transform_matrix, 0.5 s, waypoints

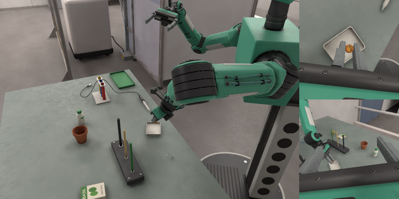R 544 -128 1226, 29 94 -17, 95 -26 18, 110. L 504 165 867, 43 -31 -85, -59 -81 0, 15. Camera 375 1028 1569, 15 -82 -56, -98 -18 0
right matrix: -0.123 0.949 0.292 0.544 0.215 -0.261 0.941 -0.128 0.969 0.179 -0.172 1.226; gripper: 0.110
left matrix: 0.681 -0.593 0.429 0.504 -0.504 -0.805 -0.313 0.165 0.531 -0.003 -0.848 0.867; gripper: 0.015

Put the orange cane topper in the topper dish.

right matrix: -0.123 0.949 0.292 0.544 0.216 -0.261 0.941 -0.128 0.969 0.179 -0.173 1.226
left matrix: 0.681 -0.593 0.429 0.512 -0.504 -0.805 -0.313 0.167 0.531 -0.003 -0.847 0.843; gripper: 0.000
